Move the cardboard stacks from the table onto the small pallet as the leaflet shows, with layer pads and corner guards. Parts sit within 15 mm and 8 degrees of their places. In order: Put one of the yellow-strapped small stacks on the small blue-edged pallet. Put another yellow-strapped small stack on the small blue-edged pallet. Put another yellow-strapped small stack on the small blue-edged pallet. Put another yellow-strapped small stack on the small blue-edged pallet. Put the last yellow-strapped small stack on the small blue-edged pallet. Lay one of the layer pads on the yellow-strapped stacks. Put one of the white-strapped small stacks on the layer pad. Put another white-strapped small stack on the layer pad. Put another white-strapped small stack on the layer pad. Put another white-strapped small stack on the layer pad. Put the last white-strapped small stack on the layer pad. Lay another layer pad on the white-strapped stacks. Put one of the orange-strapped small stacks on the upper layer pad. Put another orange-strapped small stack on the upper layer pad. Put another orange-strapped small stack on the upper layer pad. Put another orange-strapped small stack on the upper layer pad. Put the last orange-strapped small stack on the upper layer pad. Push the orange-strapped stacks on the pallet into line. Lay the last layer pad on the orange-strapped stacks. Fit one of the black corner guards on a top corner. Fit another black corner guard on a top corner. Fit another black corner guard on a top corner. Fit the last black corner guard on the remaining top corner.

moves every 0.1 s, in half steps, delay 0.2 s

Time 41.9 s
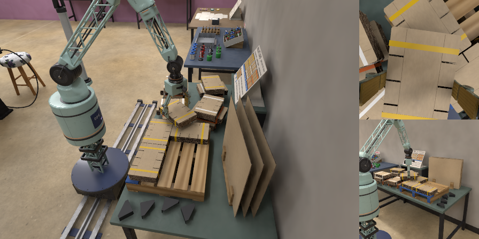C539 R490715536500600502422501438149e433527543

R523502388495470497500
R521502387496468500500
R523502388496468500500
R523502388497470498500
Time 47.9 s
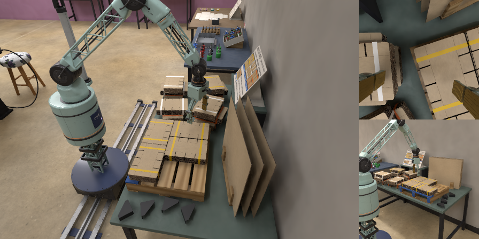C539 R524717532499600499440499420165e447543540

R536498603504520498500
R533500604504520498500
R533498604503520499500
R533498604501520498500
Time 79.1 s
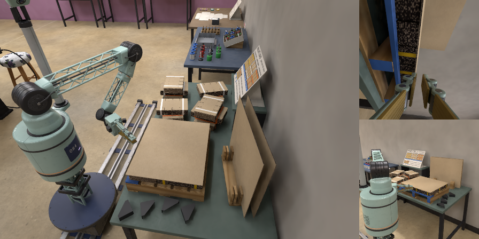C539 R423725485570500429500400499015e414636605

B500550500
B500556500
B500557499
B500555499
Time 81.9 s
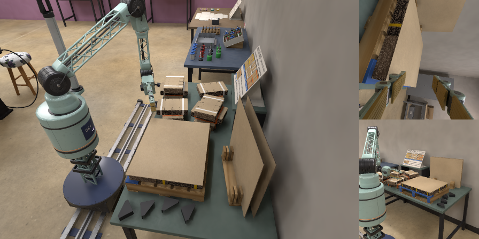C539 R451704545520522404501402478072e425568619

R558494520530516516500
R559496519531514518513
R559498519534508518500
R560500517534504518514
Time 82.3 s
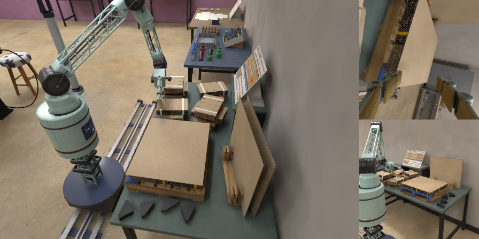C539 R463702551501542409508409458093e428556604

R560502517535502516500
R564506517535500516513
R563506515535498516500
R563508515536494514514
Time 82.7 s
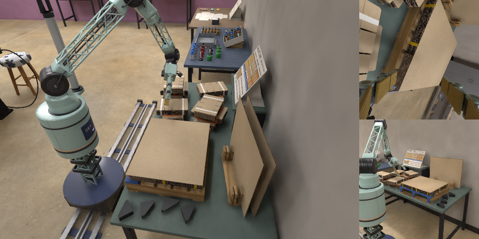C539 R475702555489561422517424438116e431550590

R565510513537490513500
R563508515537488513515
R566512514536484510500
R567512512534484509514
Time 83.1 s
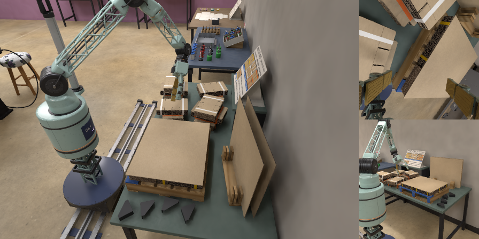C539 R489703559482577439528444422139e435548579

R566514511535482507500
R567516509535478504514
R566516511532476501500
R566516511532474501505
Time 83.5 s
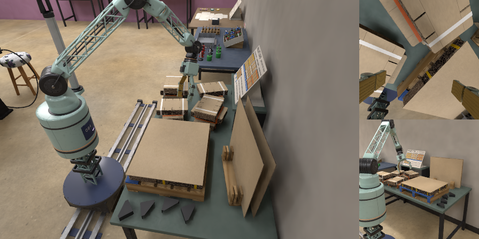C539 R504704563480588457541468415162e439549570

R567518509531474500500
R565518508527472498500
R564520510526470495500
R565522508526468495500
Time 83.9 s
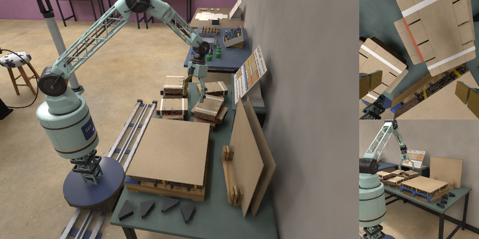C539 R518707565484595474558488419175e444551562

R564522506523468493500
R561522506520468491500
R558518509516466489500
R560520508514466488500
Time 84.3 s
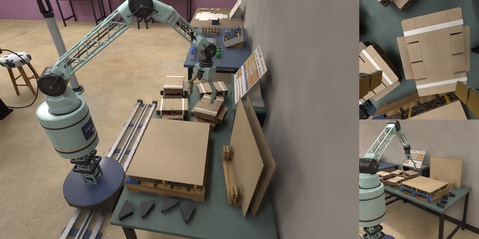C539 R532710567489599488575500434175e449556556

R551520505513470489500
R539516505511476490500
R521512503507486492500
hold
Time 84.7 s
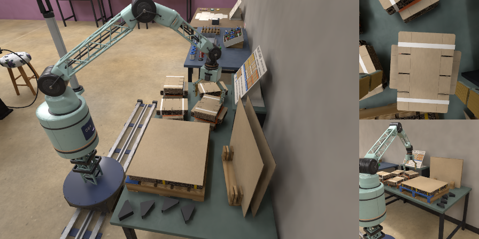C539 R545713570497600497589501454175e453561553

hold
R498502499501500498500
hold
hold
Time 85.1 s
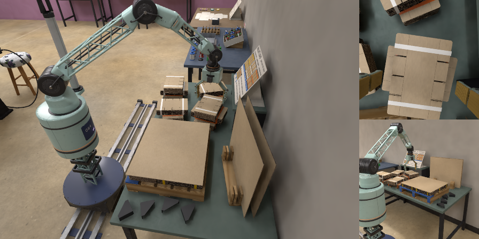C539 R548714570500600500592500460175e453562552

R498510499
R499522497
R499538497
R498548499
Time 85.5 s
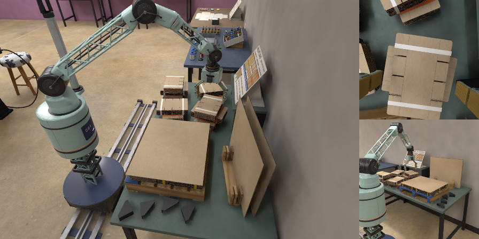C539 R548715570500600500592500460175e453562552

R498548499
R500538500
R500522500
R500508500
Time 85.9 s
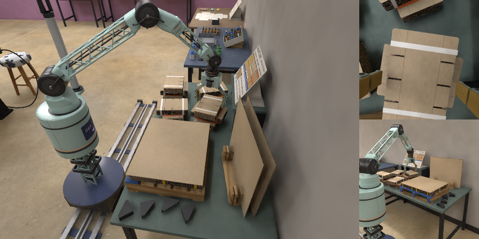C539 R548724570500600500592500460175e456567552

hold
hold
hold
hold
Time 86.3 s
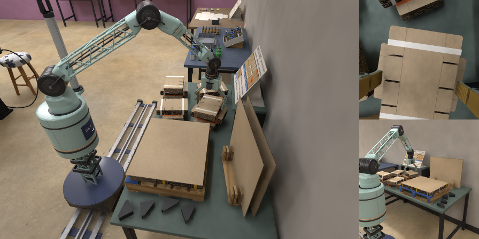C539 R548727569500600500592500460175e457568552

R501500498
R499500497
hold
hold
R500500500500500500466
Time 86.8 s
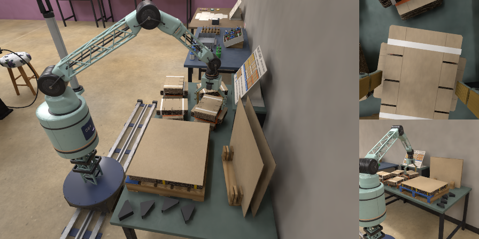C539 R548727569500600500592500460175e457568552

hold
hold
hold
hold
hold
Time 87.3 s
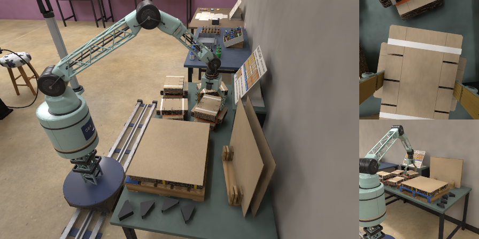C539 R548727569500600500592500460155e457568552

hold
R500492500
R500480500
R498460492
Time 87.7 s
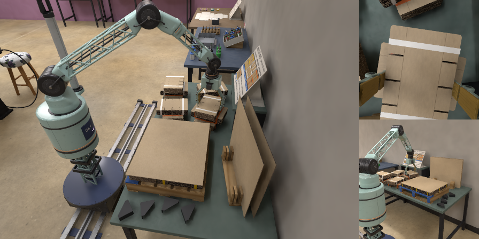C539 R548727569500600500592500460151e457568552

R492442479500498500500
R480442451501492503500
R467458422501490503500
R460482404501490503500
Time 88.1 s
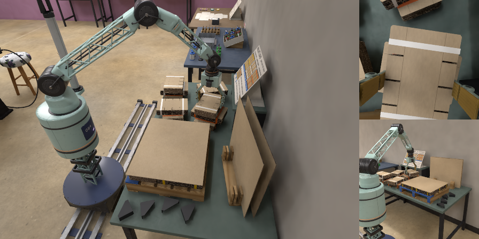C539 R547719567501600500592499461151e454563551

R458492395501490503500
R458494395499490502500
R456496394498492503500
R456496394496492502500
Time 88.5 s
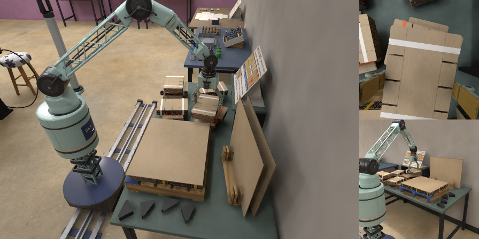C539 R540714548501600501595499469151e449552538

R458496395498492503500
R458496395499492502500
R459494394497492501500
R457496397496492502500
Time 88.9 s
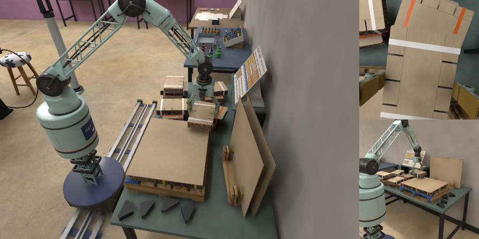C539 R530713526501600501597500475151e445546525

R460496406496492502500
R470496429498494503500
R479498453499496502500
R489500475
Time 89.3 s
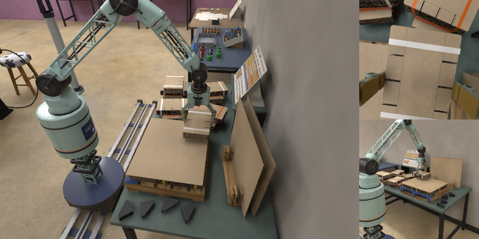C539 R522713504501600501598499481151e441542512

hold
R500498500497500501500
hold
hold
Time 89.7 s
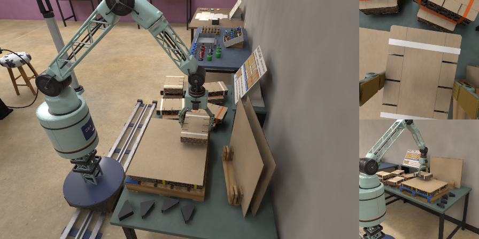C539 R519712497500600501599500483151e440541508

R502504501497500501500
R502514504
R502526504495500501500
R502530501
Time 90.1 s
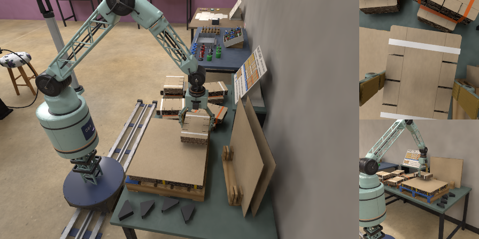C539 R519713497500600500599500483151e440541508

R500526500
R498520499
R500512500
R500504500501500498521
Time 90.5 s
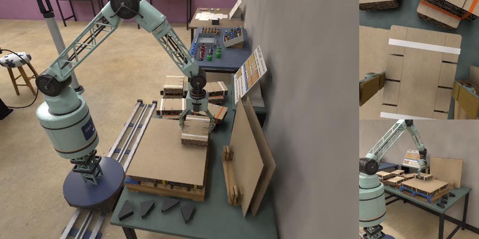C539 R519719498499600497599501483151e443545510

hold
hold
R500500500
hold
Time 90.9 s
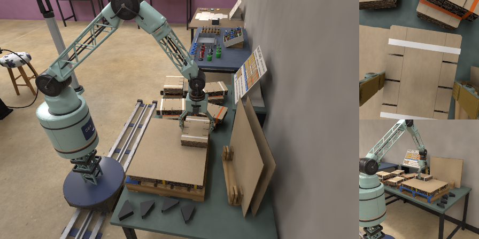C539 R519720498500600498599500483156e444546509

hold
hold
R500488500
R500474500
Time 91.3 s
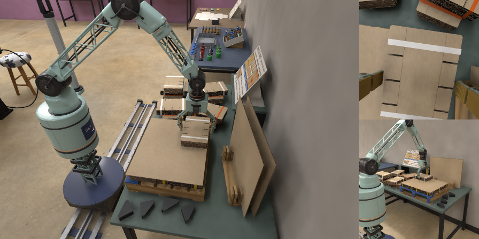C539 R519720498500600498599500483172e444546509

R498462503
R497462512
R491472539501498503500
R485482568
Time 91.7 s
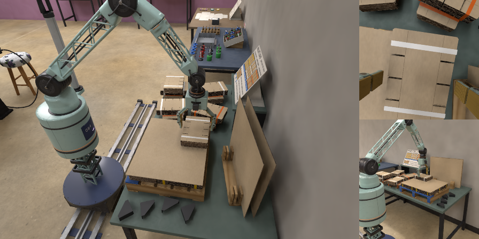C539 R519715498500600498599499483172e441543510

R481496591500498500500
R479498602500498500500
R476500607
R478504608502498501500
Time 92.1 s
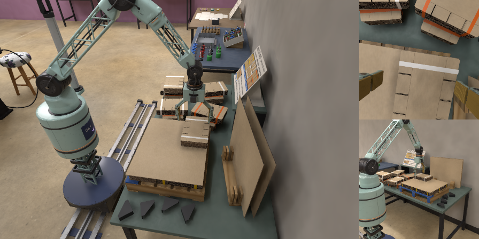C539 R515712513500600498599499484172e438538517

R475504608
R476502607503498502500
R476502607503498502500
R477502605503496502500
